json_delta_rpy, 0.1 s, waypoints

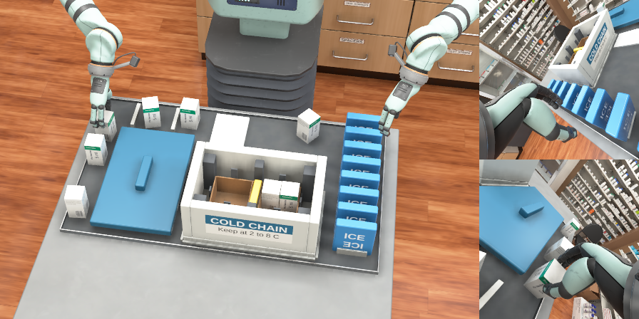R 423 -361 75, -1 -1 -100, 100 -9 0, 37, tips 13 14 104, 17 64 106, 3 64 105. L 449 355 201, -1 0 -100, -91 42 0, 48, tips 13 -9 105, 18 -69 106, 4 -70 106. Base. Camera 1768 199 1579, -64 -10 -76, -15 99 0

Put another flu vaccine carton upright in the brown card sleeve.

{"right": {"position": {"x": 0.0, "y": 0.1, "z": 15.0}, "grip": 0.27, "thumb": {"thumb_x": 0.9, "thumb_y": 12.5, "thumb_z": -1.9}, "index": {"index_x": 0.1, "index_y": -9.0, "index_z": -2.1}, "middle": {"middle_x": 0.1, "middle_y": -5.9, "middle_z": -1.1}}, "left": {"position": {"x": -0.2, "y": 0.4, "z": 0.3}, "rotation": {"roll": -0.1, "pitch": -0.3, "yaw": -0.3}, "thumb": {"thumb_x": 0.0, "thumb_y": 0.1, "thumb_z": 0.0}, "index": {"index_x": 0.0, "index_y": -0.2, "index_z": 0.0}, "middle": {"middle_x": 0.0, "middle_y": -0.2, "middle_z": 0.0}}, "base": {"forward": -0.1, "left": 0.2, "turn_left": 0.0}}
